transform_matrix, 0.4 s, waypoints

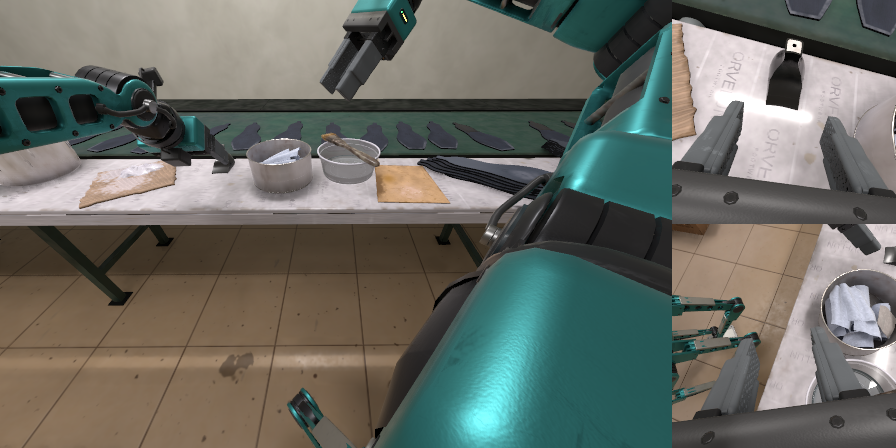R 391 -361 207, 20 64 -74, 95 -31 0, 47. L 633 -198 62, 54 -47 -70, -66 -76 1, 69. Camera 100 -60 276, 53 -54 -65, -71 -70 0
right matrix: 0.229 0.952 0.204 0.391 0.707 -0.307 0.638 -0.361 0.670 -0.002 -0.743 0.207; gripper: 0.047
left matrix: 0.530 -0.656 0.538 0.633 -0.452 -0.755 -0.474 -0.198 0.718 0.008 -0.696 0.062; gripper: 0.069

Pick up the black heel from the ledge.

right matrix: 0.228 0.952 0.204 0.390 0.707 -0.306 0.638 -0.361 0.670 -0.002 -0.742 0.207
left matrix: 0.501 -0.653 0.568 0.640 -0.433 -0.758 -0.489 -0.204 0.749 -0.001 -0.662 0.057
